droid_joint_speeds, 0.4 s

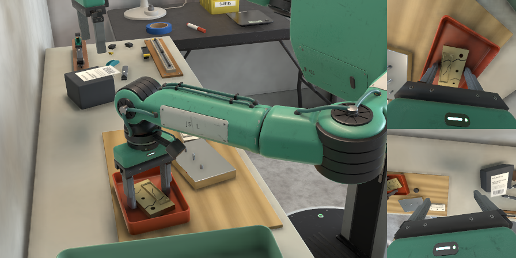R joints 112 45 -98 88 -75 98 -137, 631 -288 247, 0 0 -100, 0 -100 0, 110. L joints 82 20 -86 80 82 -90 -24, 656 61 28, 0 0 -100, 99 11 0, 68. Torso joints 511. Camera 940 818 604, -40 -78 -47, -88 47 -3

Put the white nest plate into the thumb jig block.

[0.00, 0.00, 0.00, 0.00, 0.00, 0.00, 0.00, 0.00, 0.03, 0.00, 0.02, 0.01, 0.02, -0.04, 0.01, 0.38, 0.000]
